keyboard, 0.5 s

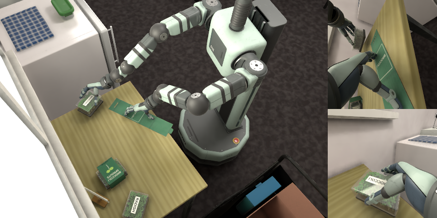R -384 1214 786, -38 63 -68, -87 1 50, 81, tips 13 -11 103, 17 83 106, 3 83 105, -11 83 102. L -125 1301 732, -10 94 -33, 97 1 -25, 81, tips 12 31 89, 17 -110 89, 3 -110 91, -11 -111 88. Base. Camera 1297, 0 86 52, 100 0 0

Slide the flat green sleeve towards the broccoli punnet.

R> s1 x14 thumb -1 -1 0 middle 0 0 1 L> a17 f1 w33 thumb 1 0 -1
